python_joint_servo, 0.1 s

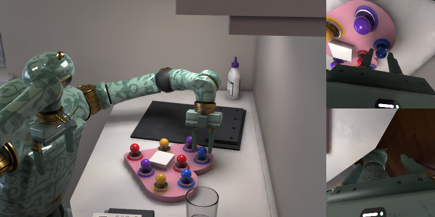R joints 155 48 -81 123 -91 133 -144, 369 -184 160, 0 0 -100, 0 -100 0, 110. L joints 127 37 -84 78 -110 112 110, 651 184 67, 8 -28 -96, 98 22 1, 41. Torso joints 102. Base. Camera 1094 -945 808, -41 80 -44, 89 46 -1
right.servo_j([2.701, 0.833, -1.409, 2.152, -1.596, 2.324, -2.519])
right.gripper.move(0.110)
left.servo_j([2.209, 0.652, -1.462, 1.367, -1.912, 1.963, 1.921])
left.gripper.move(0.041)
torso.move(0.102)
base.move(0.000, 0.000, 0.000)

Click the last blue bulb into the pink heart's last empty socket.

right.servo_j([2.701, 0.834, -1.409, 2.152, -1.595, 2.324, -2.520])
left.servo_j([2.228, 0.642, -1.466, 1.344, -1.908, 1.983, 1.904])
